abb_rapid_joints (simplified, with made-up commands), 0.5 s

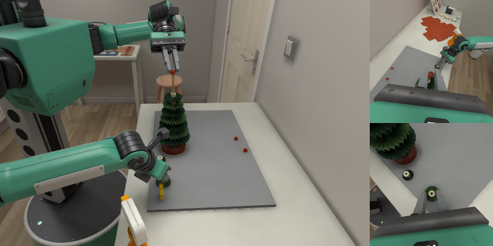R joints 76 54 -84 103 -83 58 -31, 604 -191 55, 13 51 -85, 97 -26 0, 26. L joints 97 38 -74 115 -98 61 28, 571 2 333, 43 -63 -65, -82 -57 0, 16. Torso joints 545. Base. Camera 829 -668 591, -25 80 -55, 95 32 2
T_ROB_R: MoveAbsJ [76.0,54.0,-84.0,102.9,-83.2,58.3,-31.4], v10, fine, tool0;
T_ROB_R: g_MoveTo 26.2;
T_ROB_L: MoveAbsJ [96.8,37.6,-73.7,114.9,-97.6,60.9,27.8], v10, fine, tool0;
T_ROB_L: g_MoveTo 16.2;
Set_torso [544.9];
Set_base [0.0,0.0,0.0];

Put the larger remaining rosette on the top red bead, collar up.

T_ROB_R: MoveAbsJ [75.1,52.3,-85.3,101.7,-84.3,56.5,-31.3], v50, fine, tool0;
T_ROB_R: g_MoveTo 19.2;
T_ROB_L: MoveAbsJ [91.5,39.0,-77.6,118.1,-105.3,56.3,29.7], v150, fine, tool0;
T_ROB_L: g_MoveTo 15.1;
Set_torso [545.9];
Set_base [0.1,-0.2,0.0];
